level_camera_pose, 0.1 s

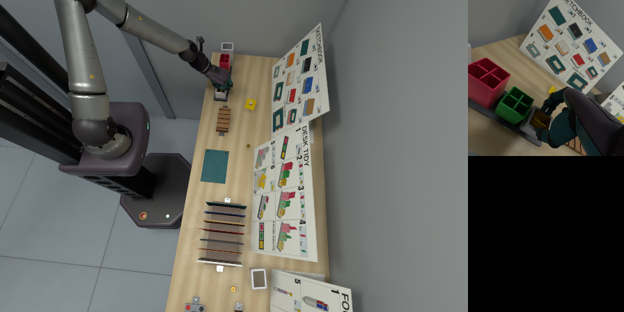R -46 815 659, 2 100 1, 99 -2 -11, 31, tips 14 22 124, 23 67 124, 6 68 124, -10 40 65, -22 39 59. Base. Camera 881, 1 93 36, 100 -1 0
R489704415502600501599498489031t500500500i500500500m500500500r500500500l500500500 B500500500

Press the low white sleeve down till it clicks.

R488708415500600501599500489013t503524494i500493499m500492498r500500497l501500498
